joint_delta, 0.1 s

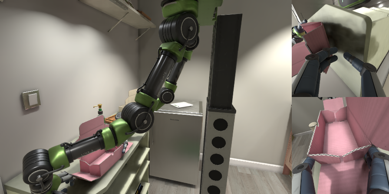R joints -25 15 54 68 -94 -1, 433 171 36, 9 87 -49, 99 -14 -7, 119, tips 0 -70 147, 12 66 149, -12 67 149. L joints 50 25 57 18 -81 -147, 467 495 44, 12 -77 -62, 24 63 -73, 14, tips 0 16 146, 12 -15 147, -12 -14 146. Torso joints 756. Base. Camera -12 924 540, 31 -92 -23, -95 -31 0

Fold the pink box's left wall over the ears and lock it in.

R498502498494502508484t500523505i500484504m500475504 L474430667459437558501t500500500i500500500m500498500 B500500500
